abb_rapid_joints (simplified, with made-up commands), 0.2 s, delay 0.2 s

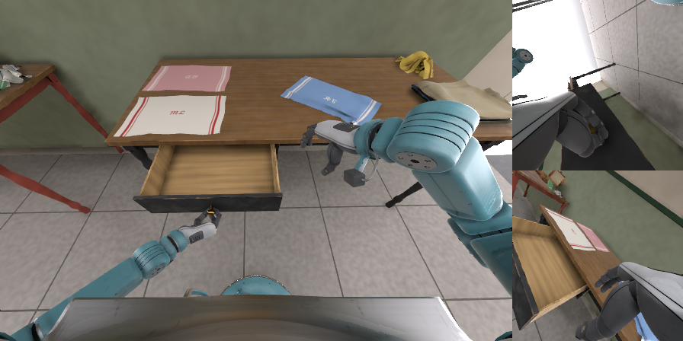R joints 48 42 -32 143 42 -94 39, 443 -149 950, 14 7 -99, 90 40 16, 72, tips 15 3 124, 21 91 126, 4 90 125. L joints -7 42 -34 111 19 -2 -72, 401 162 688, 90 -2 -44, 2 100 1, 0, tips 9 -40 121, 20 -39 119, 8 -53 124. Torso joints 236. Base. Head 0 55. Camera 170 -1 1279, 57 0 -82, 0 -100 0
T_ROB_R: MoveAbsJ [47.9,41.7,-32.1,142.8,41.9,-94.2,39.4], v10, fine, tool0;
T_ROB_R: g_MoveTo 72.0;
T_ROB_R: Set_thumb [14.8,3.3,124.3];
T_ROB_R: Set_index [21.2,90.7,125.6];
T_ROB_R: Set_middle [3.8,90.0,125.0];
T_ROB_L: MoveAbsJ [-7.3,41.8,-33.8,110.9,19.2,-2.3,-71.6], v10, fine, tool0;
T_ROB_L: g_MoveTo 0.0;
T_ROB_L: Set_thumb [8.6,-40.0,120.8];
T_ROB_L: Set_index [20.0,-38.7,118.8];
T_ROB_L: Set_middle [8.1,-52.5,123.8];
Set_torso [236.0];
Set_base [0.0,0.0,0.0];
Set_head [-0.1,55.0];

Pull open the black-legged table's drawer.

T_ROB_R: MoveAbsJ [48.0,41.7,-32.2,142.8,41.8,-94.4,39.4], v10, fine, tool0;
T_ROB_R: g_MoveTo 71.7;
T_ROB_R: Set_thumb [15.2,2.6,124.9];
T_ROB_R: Set_index [21.2,90.5,125.7];
T_ROB_R: Set_middle [3.8,90.1,124.9];
T_ROB_L: MoveAbsJ [-10.0,41.9,-33.0,111.8,18.6,-2.7,-71.8], v60, fine, tool0;
T_ROB_L: Set_thumb [19.1,-67.8,107.1];
T_ROB_L: Set_index [18.7,-30.2,113.4];
T_ROB_L: Set_middle [5.3,-39.9,118.1];
Set_base [-0.1,0.0,0.0];
